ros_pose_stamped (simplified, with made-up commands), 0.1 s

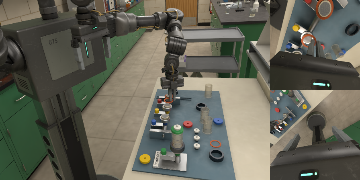R 315 -33 496, 0 0 -100, 0 -100 0, 110. L 351 402 138, 0 0 -100, 71 71 0, 8. Camera 873 -484 738, -58 67 -46, 78 62 -9
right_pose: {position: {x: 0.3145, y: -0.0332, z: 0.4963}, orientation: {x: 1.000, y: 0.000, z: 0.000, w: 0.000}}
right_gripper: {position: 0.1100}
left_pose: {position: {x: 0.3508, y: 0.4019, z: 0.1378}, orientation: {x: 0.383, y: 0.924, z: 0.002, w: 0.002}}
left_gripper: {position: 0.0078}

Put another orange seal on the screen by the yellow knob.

right_pose: {position: {x: 0.3148, y: -0.0329, z: 0.4961}, orientation: {x: 1.000, y: 0.001, z: 0.000, w: 0.000}}
left_pose: {position: {x: 0.3448, y: 0.3937, z: 0.1316}, orientation: {x: 0.383, y: 0.924, z: -0.001, w: 0.000}}
left_gripper: {position: 0.0005}
